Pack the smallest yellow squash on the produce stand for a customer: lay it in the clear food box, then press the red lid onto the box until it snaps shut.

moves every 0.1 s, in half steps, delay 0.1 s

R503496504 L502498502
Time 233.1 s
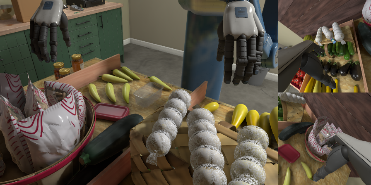C532 R415581458501600500488500401136t521485675i530648677m506649678r482650673l460647646e435435556 L562579409500600500512500599137t521515675i530352677m506351678r482350673l460353646e635598478

hold
R502498502 Li501500500m501500500r500515502l500503502
R502498502 Li503500500m502500500r501559491l502531509
Li503500500m503500500r502584458l509576494
Lr503570425l510586454
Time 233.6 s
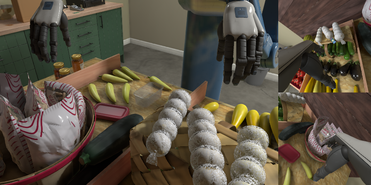C532 R415581458501600500488500401136t521485675i530648677m506649678r482650673l460647646e435435556 L562579409500600500512500599137t521515675i532352677m507351678r483393670l462374654e634598478

Lr502531435l506554436
Li501500500r501506466l501514452
Lr501500492l500499478
Li500502501r501500497l501498491
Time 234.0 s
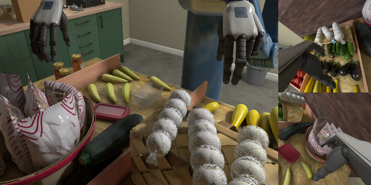C532 R415581458501600500488500401136t521485675i530648677m506649678r482650673l460647646e435435556 L562579409500600500512500599137t521516675i533352677m509351678r485443596l469446591e634598478

L505502505500504502500t500496501i500507501m500504500l501499495
L506506509500510502500t500493502i500510501m500507500e523502494
L506514513499518504500t500491501i500511500m500510500e547504488
L507520515499524508500t500490500i500509499m500510500e568506485
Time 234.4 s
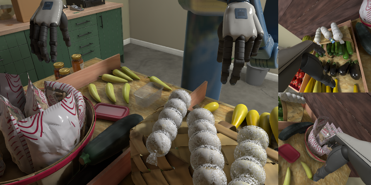C532 R415581458501600500488500401136t521485675i530648677m506649678r482650673l460647646e435435556 L562580410499600500517500599131t522511677i534361678m509356678r486443594l470444585e637598478

L509530519502530510500t500489500i500510500m500511500e583506488
L510532521502536510500t500490500i500510500m500511500e591504487
L510534521502538510500t500490500i500510500m500511500e595500488
L508534521502536512500t500489500i500510500m500511500e597494488
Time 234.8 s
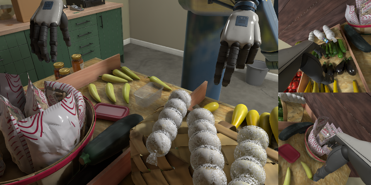C532 R415581458501600500488500401136t521485675i530648677m506649678r482650673l460647646e435435556 L563586414494600501539501592104t522497677i533374678m509370678r486443594l470444585e653600475

L508532521502536512500t500489500i500510500m500511500e599488486
L510534523504538512500t500490500i500511500m500511500e588490493
L510534521504538512500t500490500i500511500m500510500e572496508
L508536521504536513500t500490500i500505500m500510500e560500516
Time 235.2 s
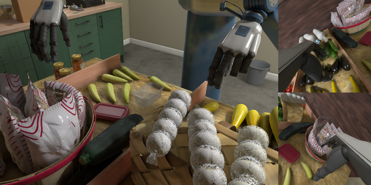C532 R415581458501600500488500401136t521485675i530648677m506649678r482650673l460647646e435435556 L564594418489599505562503578077t522484677i533388678m509385678r486443594l470444585e673598473

L508534521502536514500t500490500i500505500m500505500
L508536521502536512500t500497500m500505500
L507536519502536512500t500497500m500503500
L507536517502536512500m500502500
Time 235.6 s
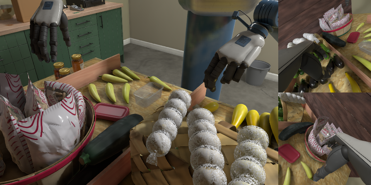C532 R415581458501600500488500401136t521485675i530648677m506649678r482650673l460647646e435435556 L564601423484598509580507559060t522475677i533394678m509393678r486443594l470444585e685597476

L507536517502536512500t500491499i500505500m500504499r500499497l501500498
L507536517502538512500t500498500i500501500m500501500r499500500l501500500
L507536515502538512500
L507534515502536512500l500500501
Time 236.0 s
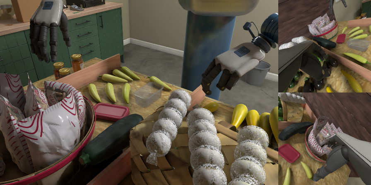C532 R415581458501600500488500401136t521485675i530648677m506649678r482650673l460647646e435435556 L565609427481597515593513536053t522470677i533397678m509396678r486443593l470444584e693595477

L507536515502536510500i500499500
L505538515502536510500
L505538515504536510500
L505538515504536510500
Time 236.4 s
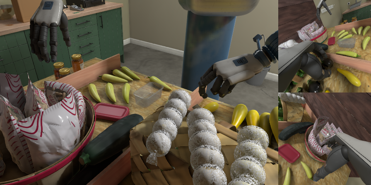C532 R415581458501600500488500401136t521485675i530648677m506649678r482650673l460647646e435435556 L565617430479596521598519510056t521472677i533395678m509395678r485443594l470444585e696593475

L504536513502536510500
L504538512502536510500
L504538512502536510500
L504538512502536510500
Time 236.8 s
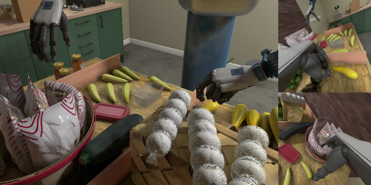C532 R415581458501600500488500401136t521485675i530648677m506649678r482650673l460647646e435435556 L566625433479594527595526485056t521472677i533395678m509395678r485443594l470444585e694592472

L504536512501536508500
L504534510501534508500
L501526508501528506500
L503520506501520504500
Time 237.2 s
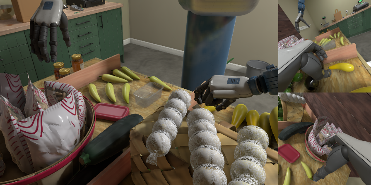C532 R415581458501600500488500401136t521485675i530648677m506649678r482650673l460647646e435435556 L566633435480592533587533462056t521472677i533395678m509395678r485443594l470444585e688592468

L503510504500512502500
L503504504
hold
hold
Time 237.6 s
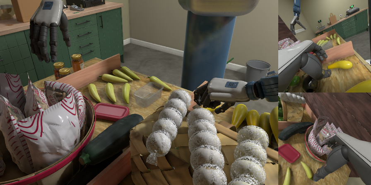C532 R415581458501600500488500401136t521485675i530648677m506649678r482650673l460647646e435435556 L566635435481592535583534456056t521472677i533395678m509395678r485443594l470444585e684592466

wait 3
L504498501
hold
L505498503
hold
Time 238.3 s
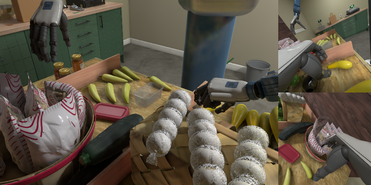C532 R415581458501600500488500401136t521485675i530648677m506649678r482650673l460647646e435435556 L566635435481592535583534456056t521472677i533395678m509395678r485443594l470444585e684592466

hold
L501500504t500499500
L500510510498500500500t500495500i500504500m500504500
L499524520496502501500t500494500i500507500m500505500
L499538529494502503500t500495500i500505500m500505500
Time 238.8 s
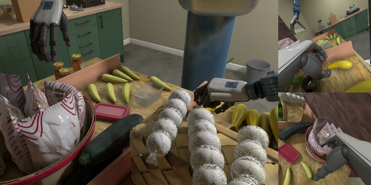C532 R415581458501600500488500401136t521485675i530648677m506649678r482650673l460647646e435435556 L566636436481592535583534456054t522471677i533396678m509396678r485443594l470444585e685592467

L497544529494502503500t500495500i500505500m500505500
L496542525t500496500i500504500m500505500
L497534519498500500500t500497499i500502500m500501500
L498524511496500499500t500489498i500506499m500505499r500499497l500500497
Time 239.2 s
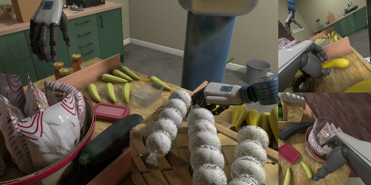C532 R415581458501600500488500401136t521485675i530648677m506649678r482650673l460647646e435435556 L565645441481593532582533453040t522464677i533403678m509403678r485443594l470444585e685595471

L501516506495500495500t500499500i500501500m500501500r501500500l501500500
L504508501494500491500t500494499i500503499m500504499r500500498l501500499
L506504497492498487500t499505501i500498501m500499501r500500502l501500502
L507500495491498485500l500500501
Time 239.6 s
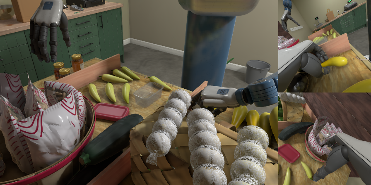C532 R415581458501600500488500401136t521485675i530648677m506649678r482650673l460647646e435435556 L565649442484594530583529453031t522458676i533406678m509406677r486443593l470444584e684595472

L507498495491496485500
L507498495492498489500
L506500499495500493500
L504500501497500496500
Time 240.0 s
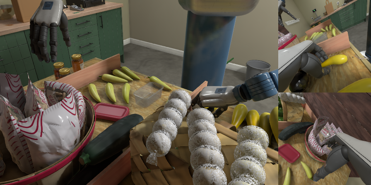C532 R415581458501600500488500401136t521485675i530648677m506649678r482650673l460647646e435435556 L566650441493597524587518453036t521462677i534405679m509405678r486443594l470444585e684594469

Li500501499
hold
L504498501498500500500
hold
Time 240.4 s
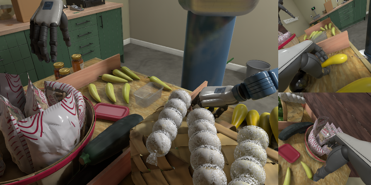C532 R415581458501600500488500401136t521485675i530648677m506649678r482650673l460647646e435435556 L567650441495597523587516453036t521462677i533405678m509405678r486443594l470444585e684593469

L502498502
hold
L502498502500498498500
L502498502497496492500
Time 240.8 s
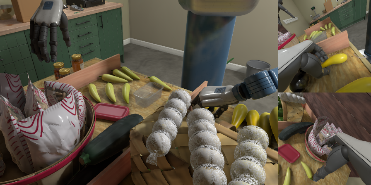C532 R415581458501600500488500401136t521485675i530648677m506649678r482650673l460647646e435435556 L567650441495597522587515453036t521462677i533406678m509405678r486443594l470444585e685593469

L504500499494494489500
L504500499494494487500
L504500501496496490500
hold
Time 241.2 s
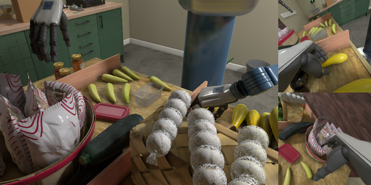C532 R415581458501600500488500401136t521485675i530648677m506649678r482650673l460647646e435435556 L567650440502598519590506456036t521462677i533406678m509405678r486443594l470444585e685593468

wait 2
Lt500497500i500502501m500504500
Lt500493500i500505501m500507500
Lt500490500i500508500m500510500
Lt500489500i500510500
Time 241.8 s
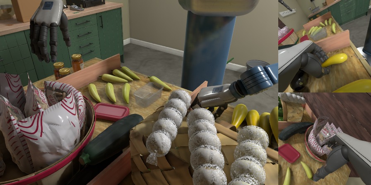C532 R415581458501600500488500401136t521485675i530648677m506649678r482650673l460647646e435435556 L568650440503598519590506456030t521459677i534407679m509409678r486443594l470444585e685593468

Lt500501500i500502500m500506500
Lt501495498i499504498m500503498
Lt502484495i498509497m500507497r500500497l501500497
Lt503472491i498513496m500509495r500500496
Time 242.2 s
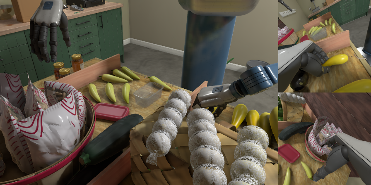C532 R415581458501600500488500401136t521485675i530648677m506649678r482650673l460647646e435435556 L568650440503598519590506456023t521458677i534411679m509416679r486443594l470444585e684593468

Lt504470490i498514496m499512495r500500496l501499496
Li498515495m499512494r500500496l501499496
Lr500500496
Lr500499496l501499497
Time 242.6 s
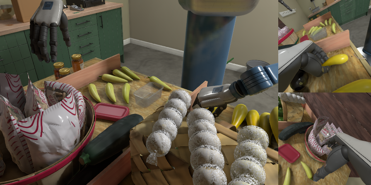C532 R415581458501600500488500401136t521485675i530648677m506649678r482650673l460647646e435435556 L568651440503598519590506456020t521455676i534411679m509416678r486443589l470444580e684593468

Lr500499496l500499497
L504490501
L504472501r500499496l500499497
L504446501498500500500
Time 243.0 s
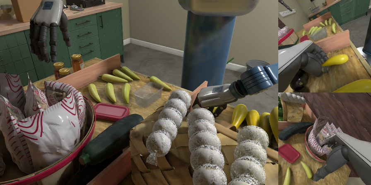C532 R415581458501600500488500401136t521485675i530648677m506649678r482650673l460647646e435435556 L568650440503598519590506456020t521455677i534412678m509416677r486442584l470442576e685592468

L502420502496500501500r499499497l500499497
L499400504494500503500r499499498l500499498
L493388509491502506500
L484386515487504506500m499512495r500498498
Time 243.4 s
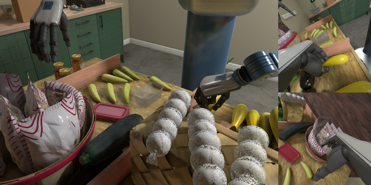C532 R415581458501600500488500401136t521485675i530648677m506649678r482650673l460647646e435435556 L568636440502599516590505456020t520455677i534412678m509416677r486441581l469441573e687590465

L473390523483504509500
L459400531481504509500
L444412542480504512500
L431428548478506512500
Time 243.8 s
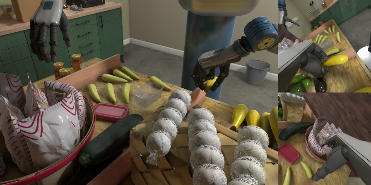C532 R415581458501600500488500401136t521485675i530648677m506649678r482650673l460647646e435435556 L562613444496600503588505454020t520455677i534412678m508416677r486440579l469441572e686587460

L420446554478506512500e430508493
L412466557478506512500e421514503
L407484562478504512500
L407502562478504512500
